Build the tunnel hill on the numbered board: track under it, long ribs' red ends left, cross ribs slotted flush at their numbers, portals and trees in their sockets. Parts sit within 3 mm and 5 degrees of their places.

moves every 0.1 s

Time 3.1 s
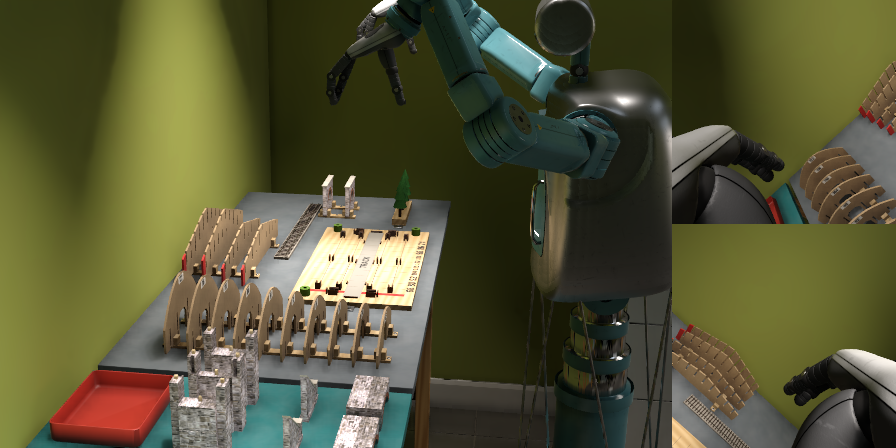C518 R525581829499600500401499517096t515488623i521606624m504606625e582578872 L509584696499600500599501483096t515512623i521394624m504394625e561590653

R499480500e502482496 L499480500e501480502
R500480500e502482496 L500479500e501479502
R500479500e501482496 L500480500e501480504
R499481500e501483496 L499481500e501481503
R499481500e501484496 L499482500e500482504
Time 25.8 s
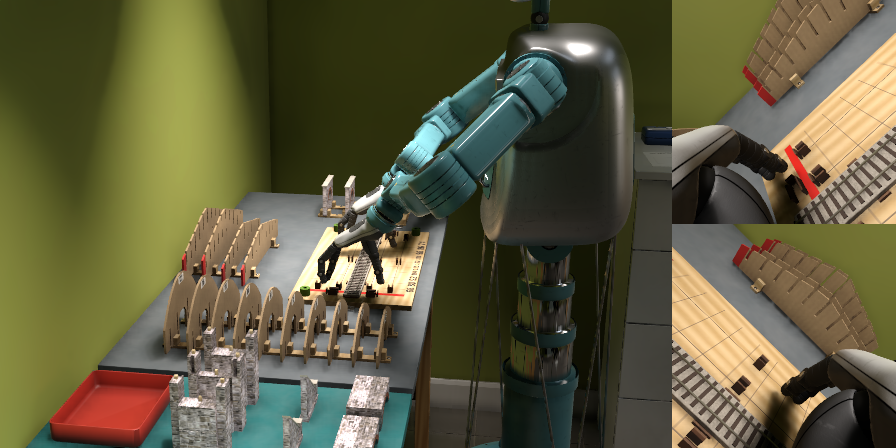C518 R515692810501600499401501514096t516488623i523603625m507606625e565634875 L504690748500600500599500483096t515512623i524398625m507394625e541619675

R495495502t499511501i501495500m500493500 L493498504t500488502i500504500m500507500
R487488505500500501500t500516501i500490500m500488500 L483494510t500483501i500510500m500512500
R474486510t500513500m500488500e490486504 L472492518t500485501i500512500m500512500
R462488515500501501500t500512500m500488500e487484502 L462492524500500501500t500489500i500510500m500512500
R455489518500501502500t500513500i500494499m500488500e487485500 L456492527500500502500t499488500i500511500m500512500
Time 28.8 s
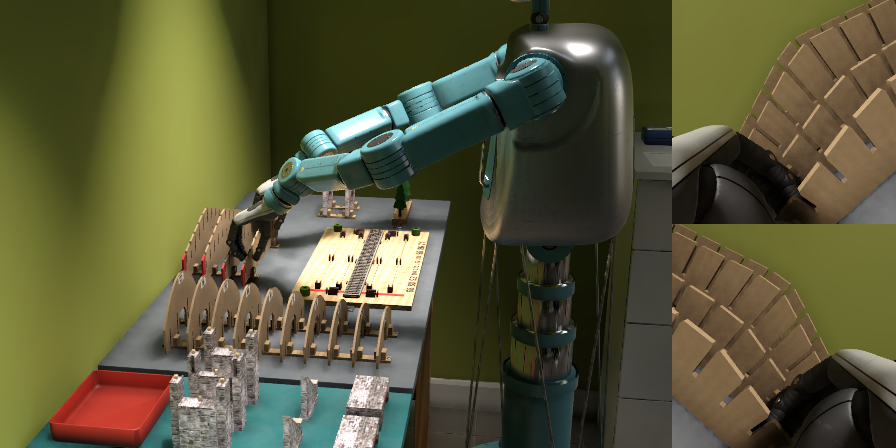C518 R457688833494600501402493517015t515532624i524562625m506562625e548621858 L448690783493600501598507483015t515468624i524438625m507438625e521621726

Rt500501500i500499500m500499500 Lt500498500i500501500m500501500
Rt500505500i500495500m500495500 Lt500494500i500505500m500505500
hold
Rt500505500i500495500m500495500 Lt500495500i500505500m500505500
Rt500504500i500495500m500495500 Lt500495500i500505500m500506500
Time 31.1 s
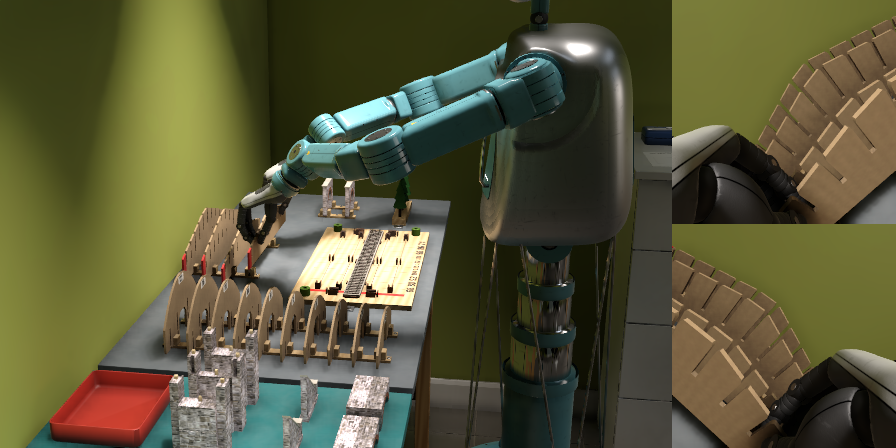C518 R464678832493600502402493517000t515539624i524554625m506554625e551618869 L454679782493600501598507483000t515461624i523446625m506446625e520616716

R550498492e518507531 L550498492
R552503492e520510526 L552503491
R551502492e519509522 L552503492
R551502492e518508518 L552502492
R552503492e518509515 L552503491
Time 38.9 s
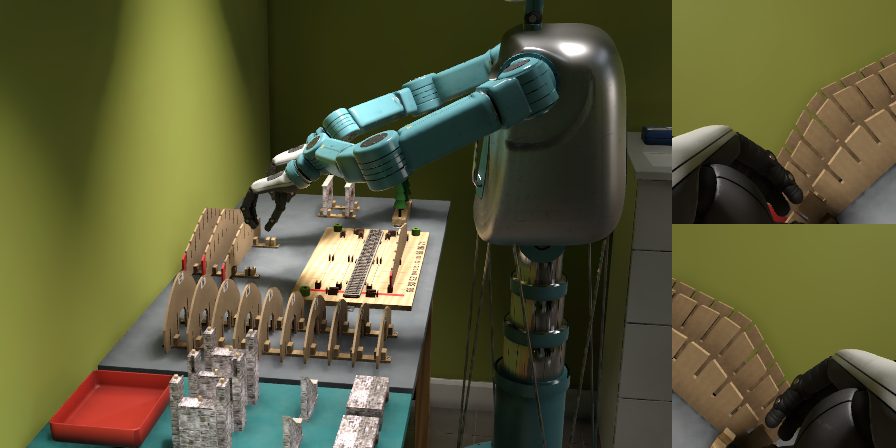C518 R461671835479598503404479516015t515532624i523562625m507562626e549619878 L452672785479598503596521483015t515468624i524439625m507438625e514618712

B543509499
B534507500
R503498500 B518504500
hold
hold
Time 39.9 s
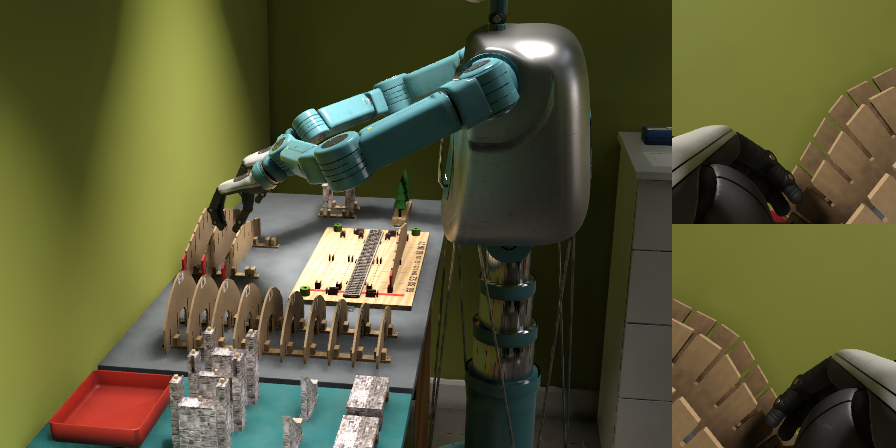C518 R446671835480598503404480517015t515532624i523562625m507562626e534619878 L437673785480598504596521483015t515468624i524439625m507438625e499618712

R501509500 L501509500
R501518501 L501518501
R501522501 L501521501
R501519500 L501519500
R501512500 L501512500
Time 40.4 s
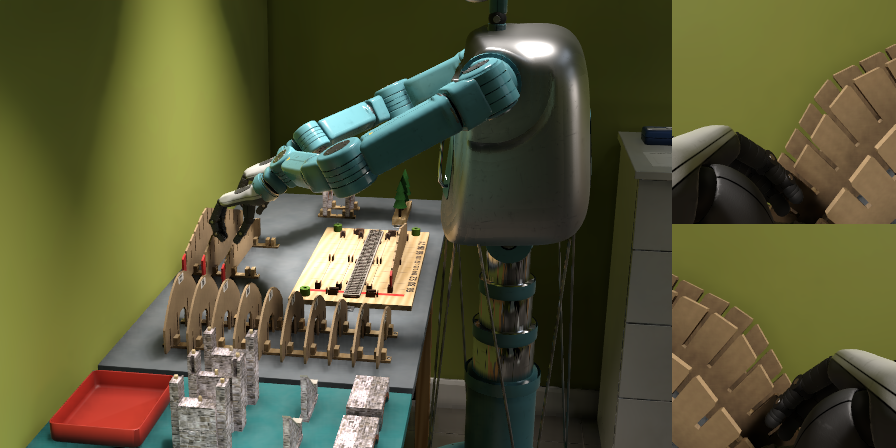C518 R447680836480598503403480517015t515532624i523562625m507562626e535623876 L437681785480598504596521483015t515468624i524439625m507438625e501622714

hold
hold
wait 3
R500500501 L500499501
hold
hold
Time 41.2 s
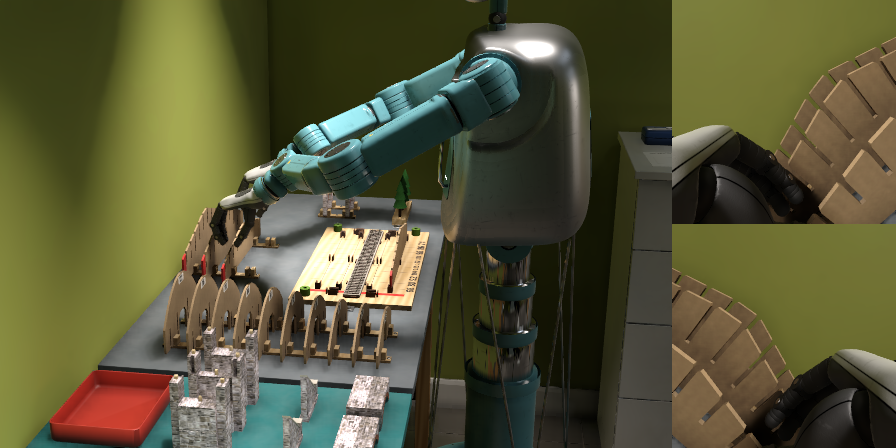C518 R447681836480598503404480517015t515532624i523562625m507562626e535623876 L437682786480598504596521483015t515468624i524439625m507438625e501622714

hold
R500508499 L499508499
R499516498500501501500 L499516498
R499519498 L499520498
R500516499 L500517499
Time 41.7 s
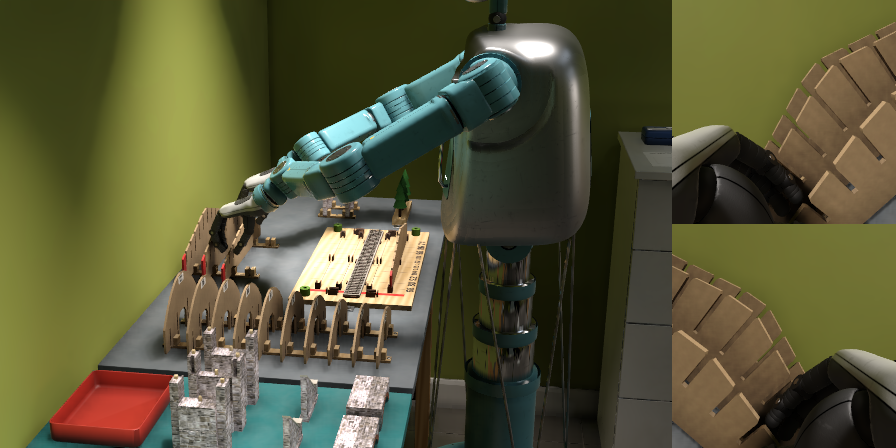C518 R446686835479598504404479517015t515532624i523562625m507562626e536626874 L437687785480598503596521483015t515468624i524439625m507438625e502625716

R501510500 L501510500
R500503500
L500501500
Rt500503500i500497500m500497500 Lt500497500i500502500m500503500
Rt500505500i500495500m500495500 Lt500494500i500505500m500505500
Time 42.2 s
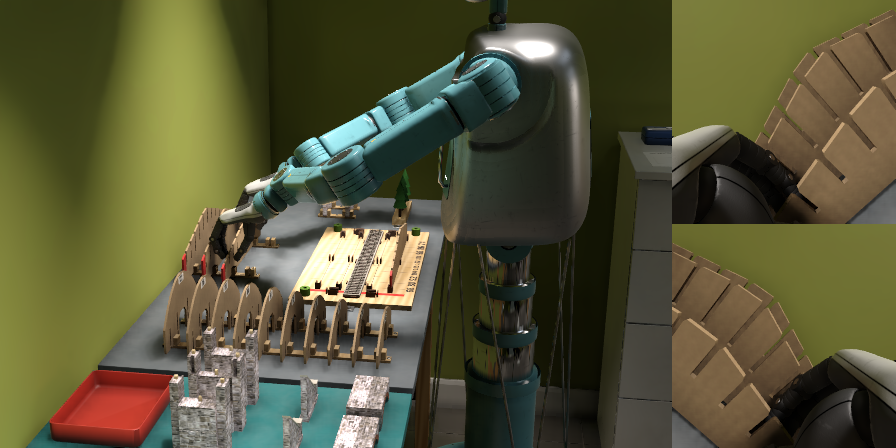C518 R446688835479598504404479517014t515532624i523561626m507561626e536627873 L437690785480598504596521483014t515468624i524439625m507438625e503626716

R500500500i500495500m500494500 Lm500505500
Rt500505500i500494500m500494500 Lt500495500i500505500m500506500
Rt500504500i500494500m500494500 Lt500495500i500505500m500506500
Rt500504500i500494500m500499500 Lt501500500i500505500m500506500
Rt500501500i500498499m500498499 Lt500499500m500502500
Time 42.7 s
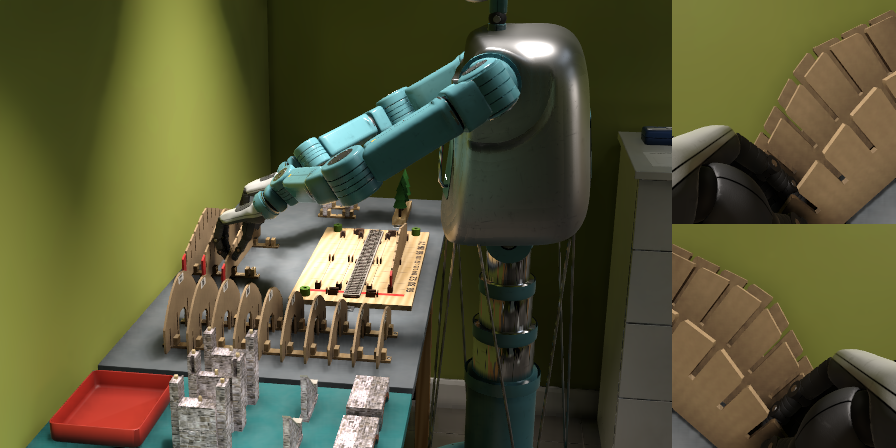C518 R446688835479598504404479517002t515538625i524554626m507555626e536627873 L437690785480598504596521483002t515463625i524446626m507446626e503626716

Rt500504498i499497498m499497498 Lt501494498i499501499m499502498
Rt501507498i499497498m499495498 Lt501490497i499501499m499502498
hold
Rt501506498i499496499 Lt501491497i500503499m500504498
Ri499495499
R500497500t501509497i499494498m500494497 L499496500t501489497i499505499m500505498
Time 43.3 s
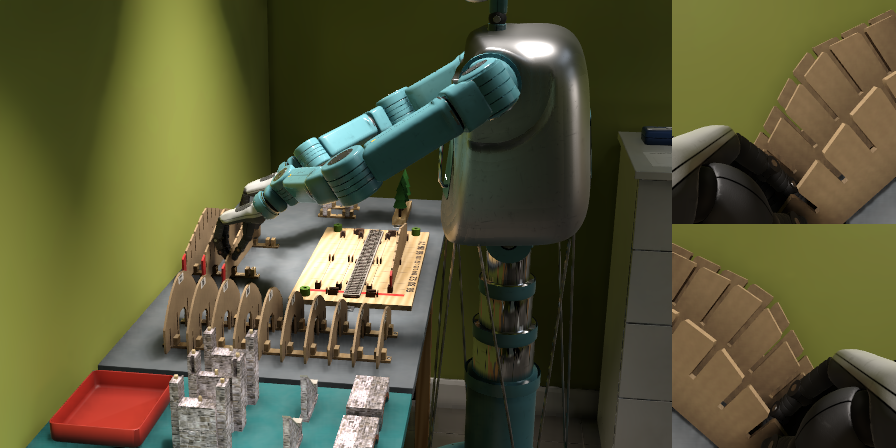C518 R446688835479598504404479517000t515539624i524554626m506554626e536627873 L437690785480598503596521483000t515462624i524446625m507447625e503626716

R500492500i499493498m500493497e497493504 L499491500t501488496e496493497
R500484500 L500484500i498504498m499505498
R500478500t501510497 L500479500i499504498
R508478499500500499500 L508478499
R522482497t501511496m499495497 L522481497500500499500m500506497
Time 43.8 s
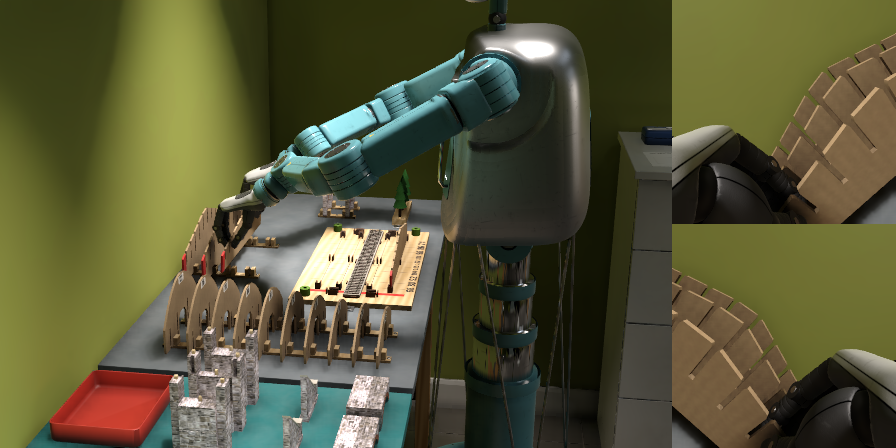C518 R448680835479598504404479517000t515539624i524553626m507553626e536623877 L438682785479598503596521483000t515461624i524447625m506447626e501622713

R535488495500500498500 L535488495500500498500
R543496493 L542496493499500498500e506501481
R545501493500500498500 L545501493499500498500e507503483
R546503493499500497500 L547503493499500497500e508506484
R546503493499500497500e515505513 L547503492e509507486
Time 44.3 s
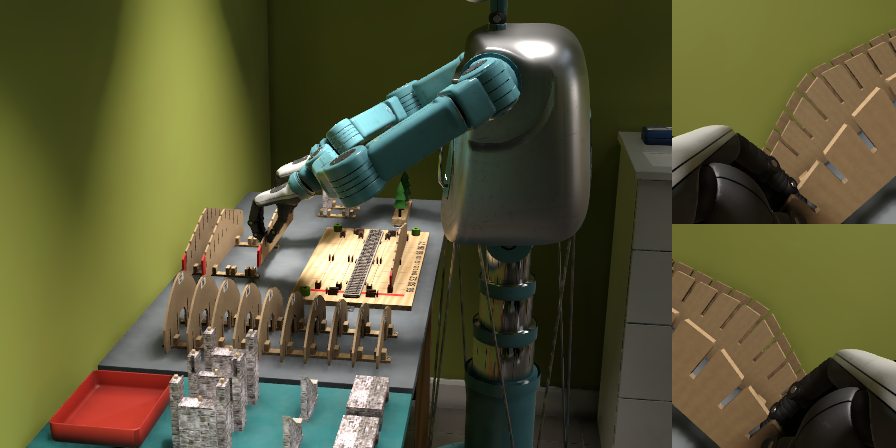C518 R469677832482598503403482518000t515539624i524553626m506553625e544625886 L460679781482598503597518482000t515461624i524447625m507447625e504624703

R546503493500500497500e514505511 L547503493500500497500e509508488
R546503492500500497500e514506509 L547503493500500497500e509508491
R546504493500500497500e515507507 L547504493499500497500e509509493
R541503493e513507505 L541502493
R532502495500500498500 L532502495499499498500
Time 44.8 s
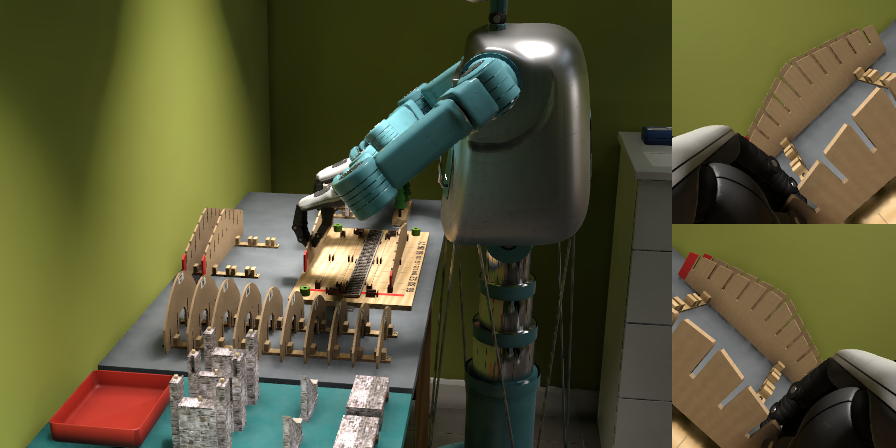C518 R493679827486599502403486517000t515539624i524553626m506553625e552629890 L484680777486599502597514482000t515461624i524447625m507447625e509628698

R521503497 L520503497
R509504499 L509504499500500499500
R502504500 L502504500
R499503500 L500504500
R499502500
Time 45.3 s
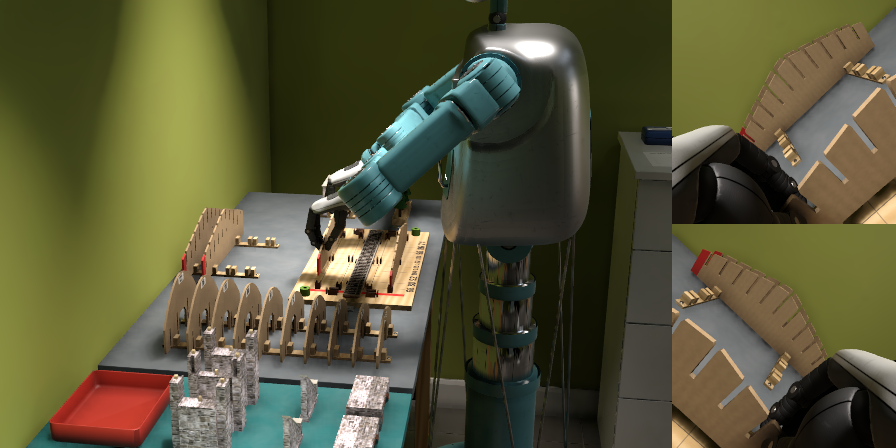C518 R498680827487599502402487518000t515539624i524553626m506553625e554630890 L489681776487599502598513483000t515461624i524447625m507447625e511630698

hold
Ri498494497m500496498
hold
hold
R499502500 L499503500
R497505500500499500500 L498506499
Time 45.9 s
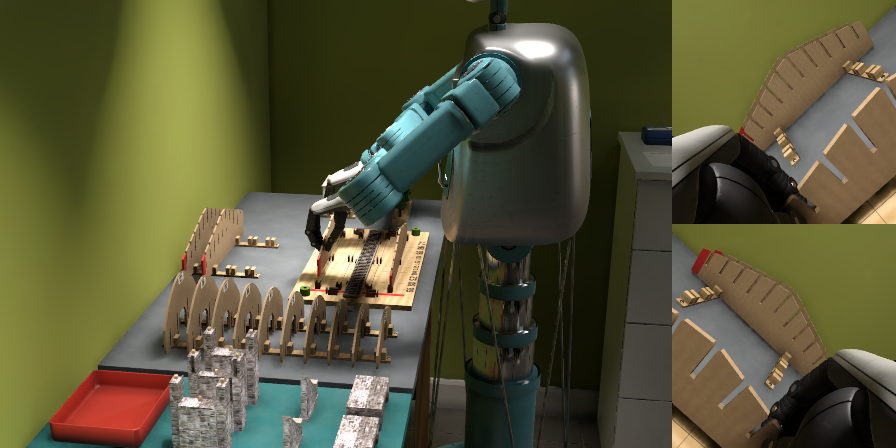C518 R498681827487599502402487517000t515539624i524553625m507554625e554630890 L489682776487599502598513483000t515461624i524447625m507447625e511630698

R498509500 L499509499501499500500
R499511500 L500511500
R500512500 L500512500
R500511500 L500511500
R500507500 L500507500
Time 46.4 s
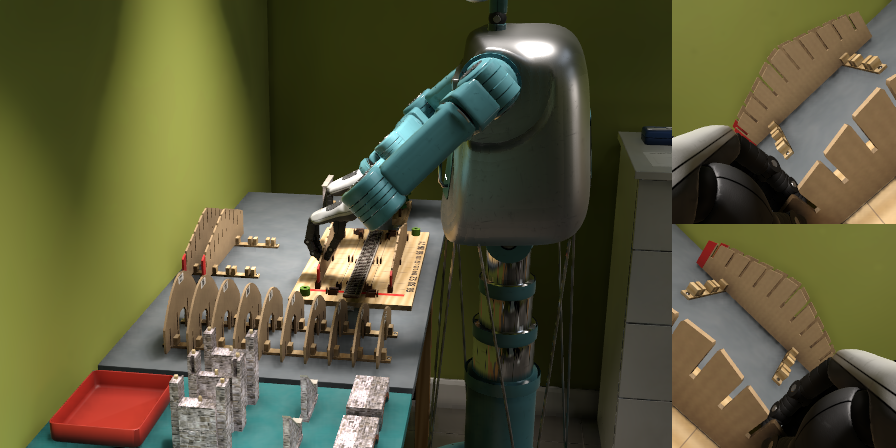C518 R498686827487599502402487517000t515539624i524553625m507554625e555632889 L489688776488599503598513484000t515461624i524447625m507447625e513632698

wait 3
Rt500505498i499497499m500498499 Lt500494498i499502499m499503498
Rt501500500i500499500m500499500 Lt501500500i500501500m500501500
Rt500499500i500501500m500501500 Lt500501500i500499500m500499500
Rt500499500i500502500m500502500 Lt500502500i500498500m500498500
Rt500498500i500503500m500503500 Lt500502500i500497500m500497500
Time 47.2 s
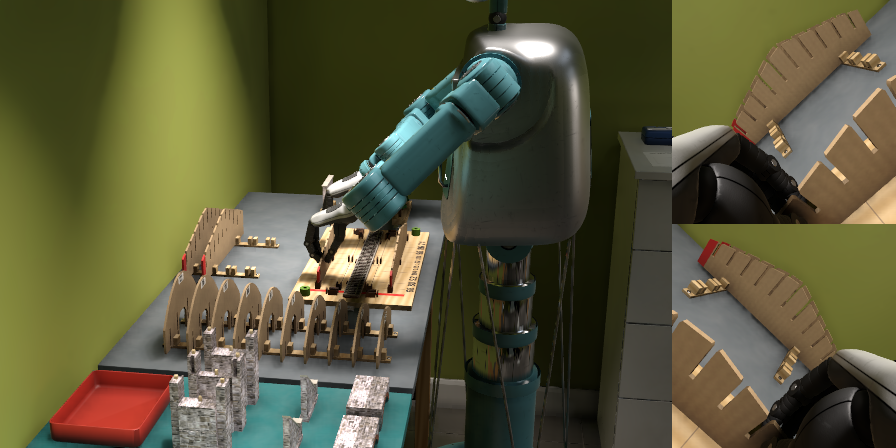C518 R498687826487599502402487517003t515537624i524555626m507555626e555633889 L489688776487599503598513484003t515464625i524445625m507445626e513633698

Rt500498500i500503500m500503500 Lt500502500i500497500m500497500
Rt500494500i500506500m500506500 Lt500505500i500494500m500493500
Rt500496500
Lt500503500i500496500
hold
hold
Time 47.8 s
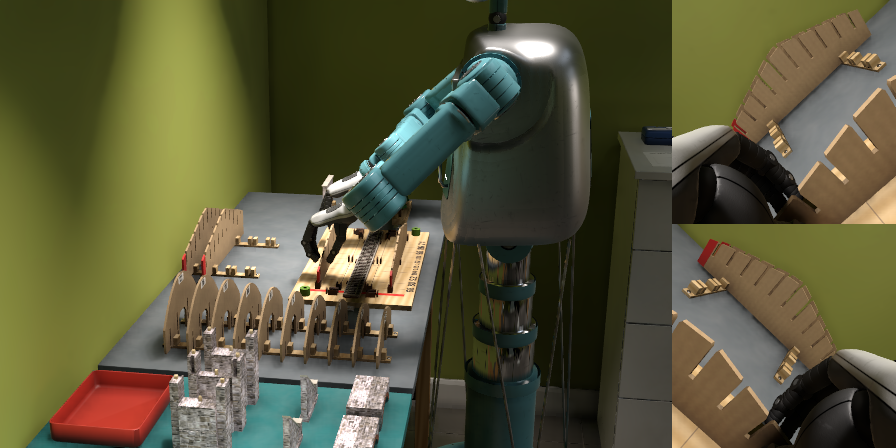C518 R497687827487599502402487517014t515532624i524561626m507562626e555633889 L489688776487599503598513484015t515468625i524439625m507438626e513633698

hold
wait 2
R500492500 L500491500
R500482500e494492503 L500481500e493492500
R500473500e492489504 L500473500e491489500
R497470501e492489503 L497470500e491488500
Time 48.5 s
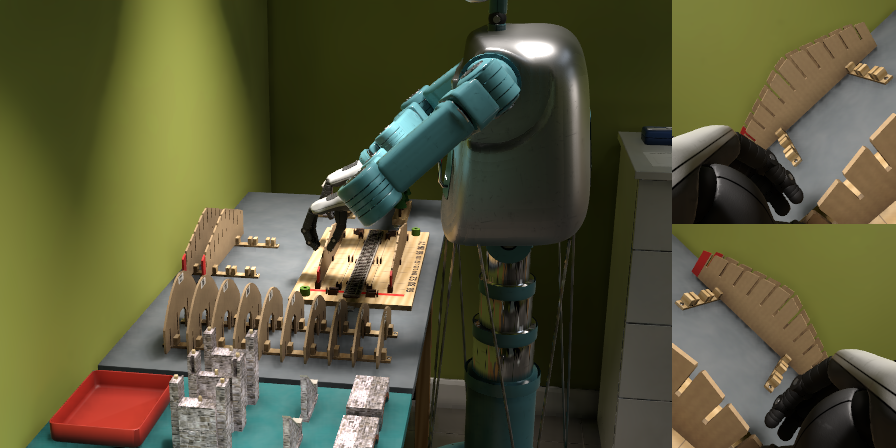C518 R497678827487599502402487517014t515532624i524562626m507562626e553630890 L489680776487599503598513484015t515468625i524439625m507438626e511630698

R482474503e488487501 L481473503e489486502
R464481506e484485498 L463481506499500499500e487484504
R451490508500500499500e482487494 L451491508e487485508
R446496509500500498500e481489490 L446497509500501498500e488487510
R445499509500500498500e480490487 L444499510e489489514
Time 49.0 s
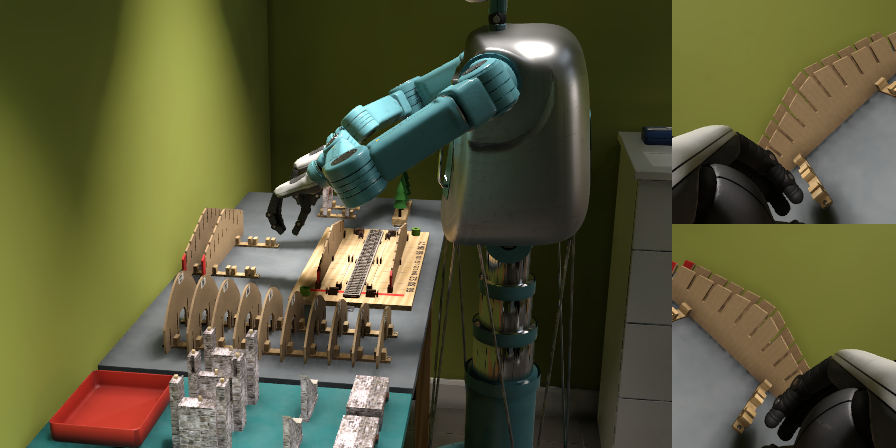C518 R476672830490599503402489517014t515532624i524562626m507562626e545623889 L467673780490599502598510483015t515468625i524439625m507438626e504622701

R444499509499500499500e479490484 L443499509500500499500e489490518
R443500509499500499500e479491481 L443500509500500499500e489491521
R443500509e478491477 L443501509500501499500e489491525
R444501509500500499500e477490473 L444501509e490491530
R447502509500500499500 L446502509500500499500e491492534
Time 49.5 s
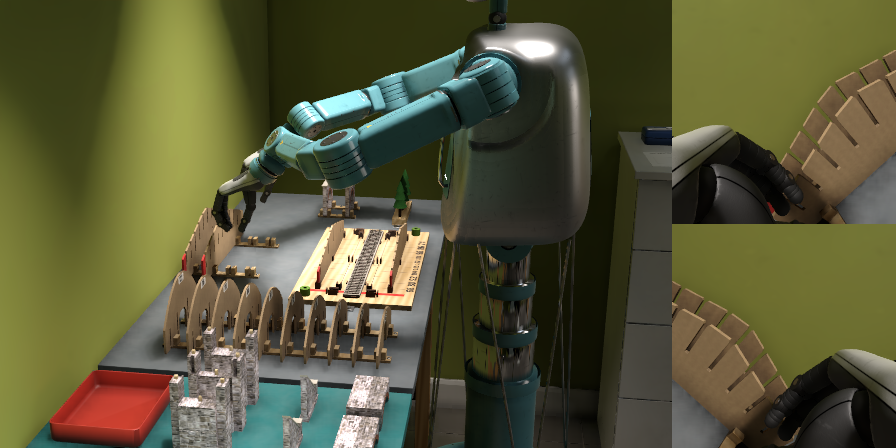C518 R446672836493600502402493517014t515532624i524562626m507562626e533618877 L437673785493600501598507482015t515468625i524438625m507438626e499617713

R457506507 L456506507e494495533
R469509505500500500500 L469510505
R484507503 L485507503
L495503501
hold
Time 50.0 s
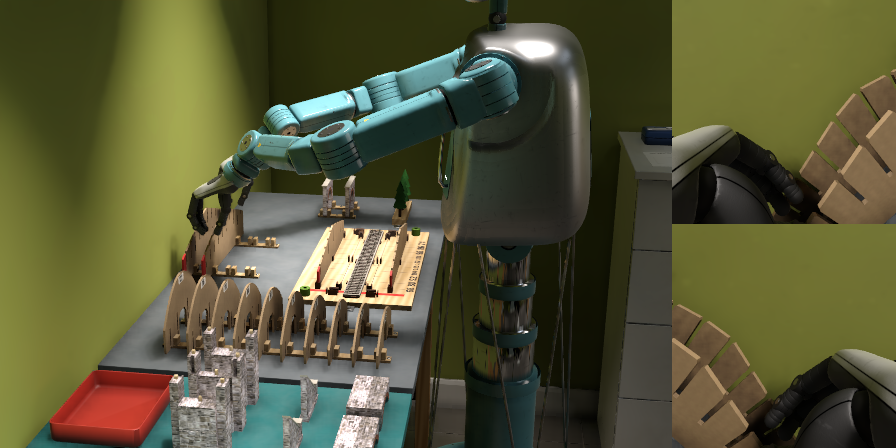C518 R435674838494600501402494517014t515532624i524562626m507562626e527616867 L426676787493600501598507483015t515468625i524438625m507438626e497616725

hold
hold
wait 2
L501501500
hold
hold
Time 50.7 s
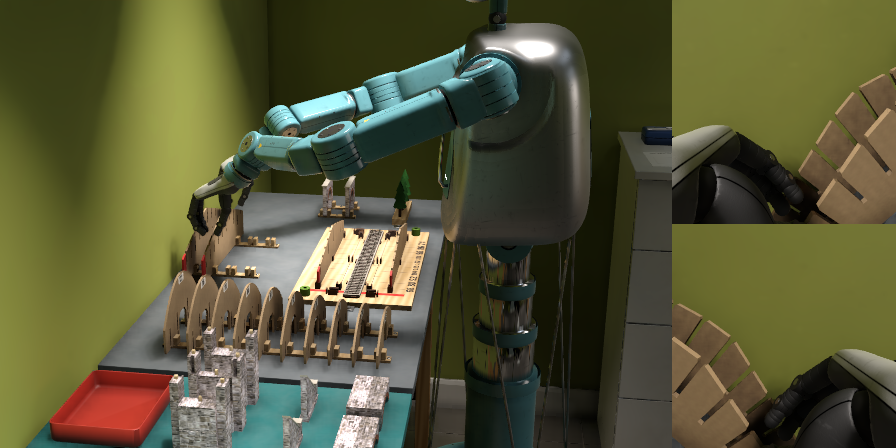C518 R435674838493600502402493517014t515532624i524562626m507562626e527616867 L426676787493600501598507482015t515468625i524438625m507438626e497616725

hold
R500508499 L500508499
R500515499 L500516499
R500518499 L500519499
R499516500 L499516500
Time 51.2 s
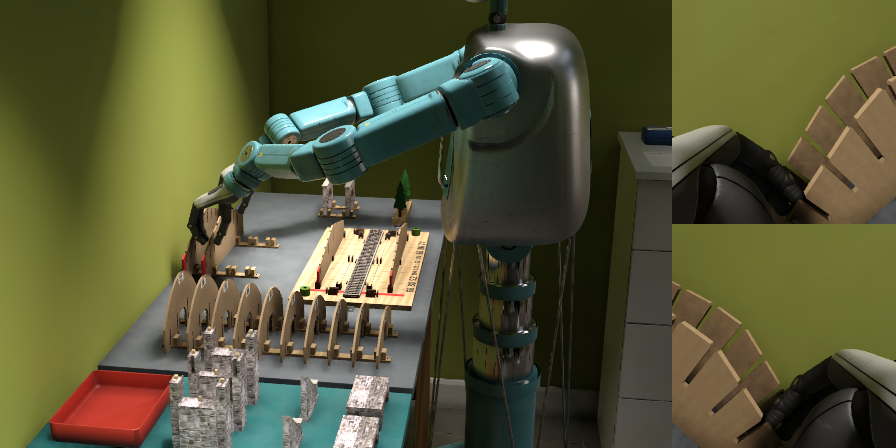C518 R435680837494600502402493517014t515532624i524562626m507562626e527618865 L426682787493600501598507483015t515468625i524438625m507438626e498618726

R500510499 L500510500
hold
R500500500
Rt500503500i500496500m500496500 Lt500495500i500503500m499503500
Rt500505500i500494500m500494500 Lt500493500i500505500m499506500
hold
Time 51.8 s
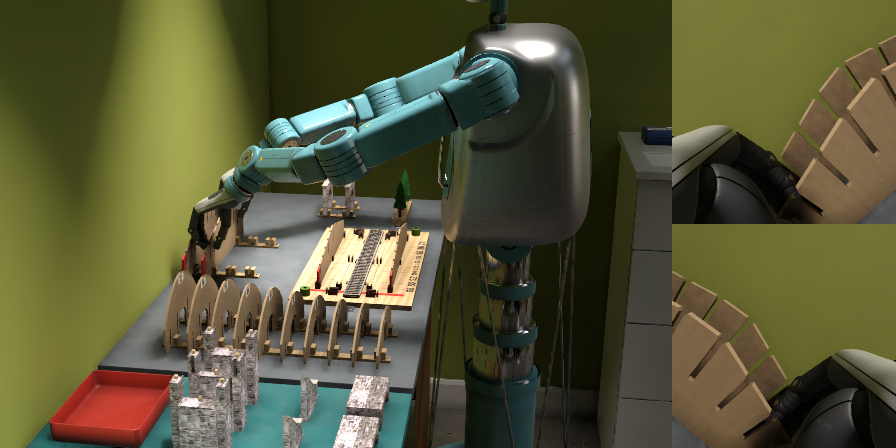C518 R435682837493600502402493517010t515534624i524559626m507559626e527619863 L426684787493600501598507482010t515465625i524441625m506440626e499619727

Rt500505500i500494499m500494499 Lt500494500i500505500m500506500
Rt500504500i500494500m500494500 Lt500494500i500505500m500506500
Rt500504500i500499500m500499500 Lt500499500i500505500m500506500
Rt500502500i500498499m499498499 Lt501495498i500501499m500501499
Rt500504498i499497498m499497498 Lt501491497i499502499m500502498
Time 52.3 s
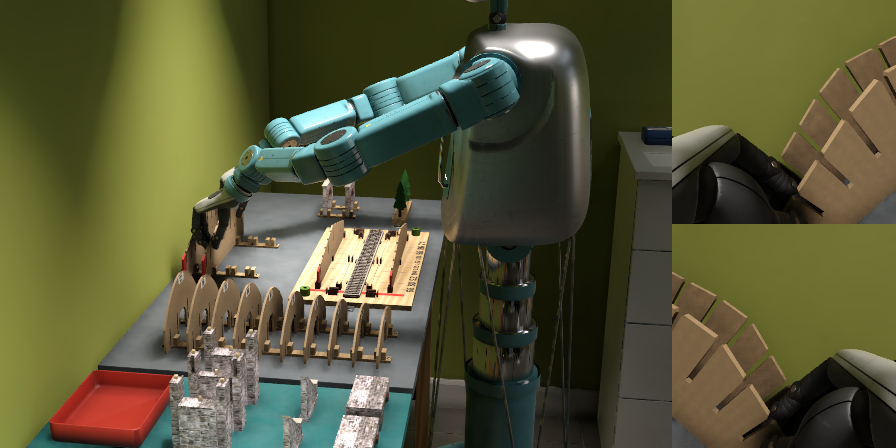C518 R435682837493600502402493517002t515538625i524555626m507555626e527619863 L426684787493600501598507483001t515463626i524446626m506447626e499619727

Rt501507497i499495498m499495497 Lt501488497
Rm500495498 Lt501490497i499502499
Lm500503498
Rt500505499 Li499503499
R500497500t500508497i498494498m499494497 L499497500t501489496i499504498m500505497
R501491500t501509497 L500491500t501488496
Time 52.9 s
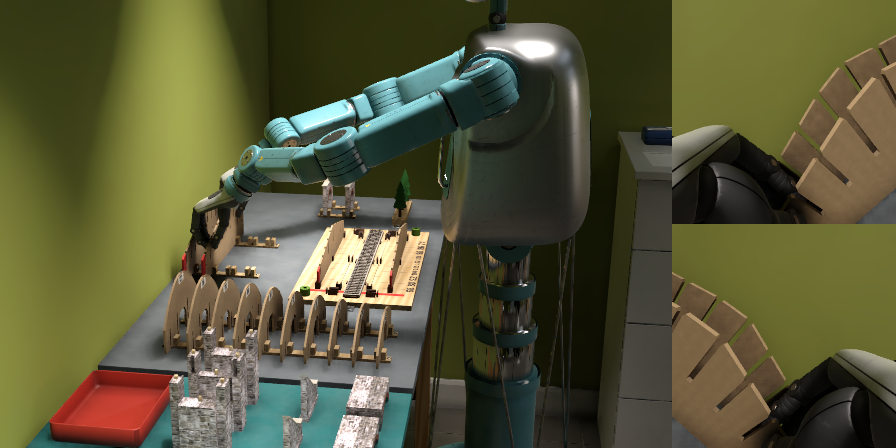C518 R435681837493600502402493517000t515539624i524554626m506554626e527619863 L426683787493600501598507483000t515461625i524446625m507446625e499619727

R501484500 L500484500m499505498
R501479500 L499479500i499504499
R508477499 L507475499t501488496
R521475497t501509497 L521475497e497491475
R534478495e513496532 L534478495i499505498m500506497e499493469
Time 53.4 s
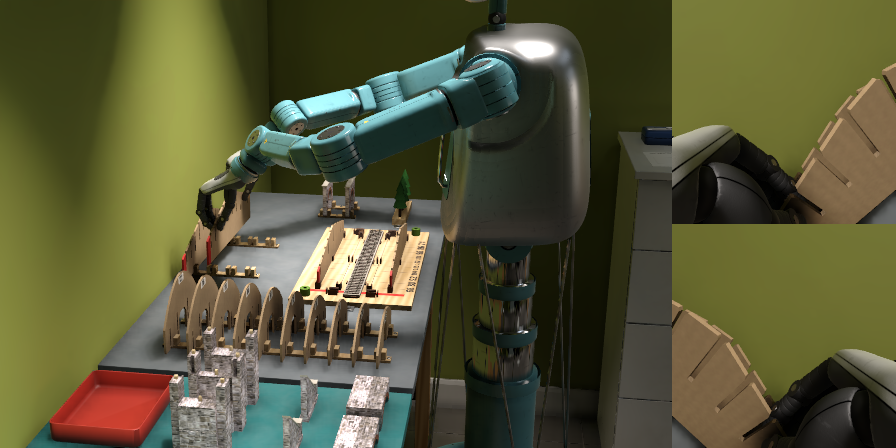C518 R441670836493600502402493517000t515539624i524554626m506554625e529616871 L432672786492600501598508483000t515460625i524445625m506445626e497616720

R542483493499500500500e516498531 L543484493500500499500
R546488492e517501528 L547488492
R548490492e516502524 L548490492
R548490492e515502520 L548490492
R547489493e514501517 L548489493
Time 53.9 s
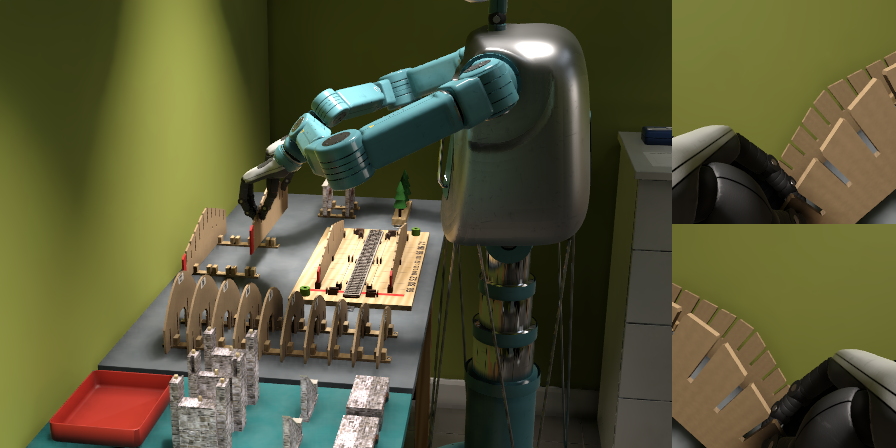C518 R466663832492600501402492517000t515539624i524554626m506554625e537616885 L456665782493600502598508483000t515460625i524446625m507445625e500615705

R547490493e513501514 L548489493
R547490492e511501512 L548490492
R547490492e510502509 L547490492
R548490492e509503507 L547490492
R547494493e508504505 L547494493
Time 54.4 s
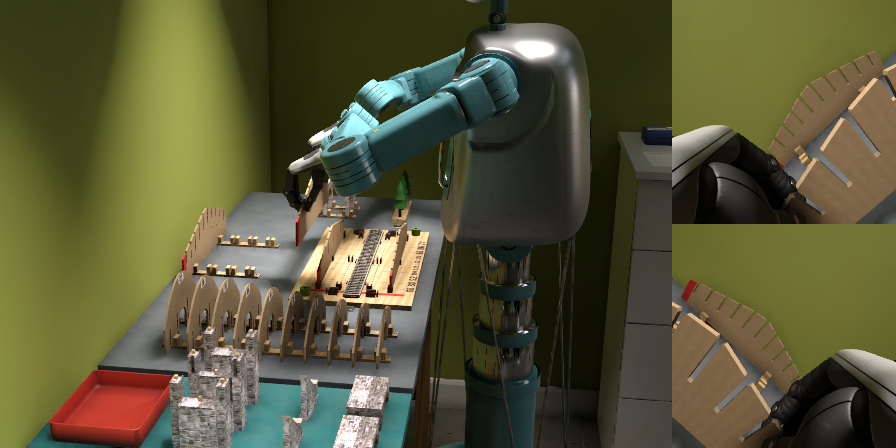C518 R490657828492600501402492517000t515539624i524554626m506554625e544617892 L481659777493600502598508482000t515460625i524446625m507445625e502616699

R546503493e508508502 L547502493
R539516494 L540515494
R530530495 L531531495
R522536496 L522536496
R516531497 L516531497
